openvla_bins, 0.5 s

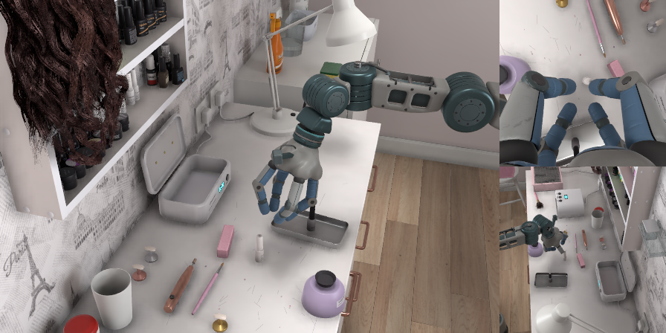R 57 92 1188, -35 88 32, -16 -39 91, 32, tips 0 -26 156, 25 0 156, 0 25 156, -26 0 156. Camera 1612, 1 -84 -54

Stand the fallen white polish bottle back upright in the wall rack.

141 129 130 98 151 186 59 128 128 129 128 128 128 128 129 128 129 128 128
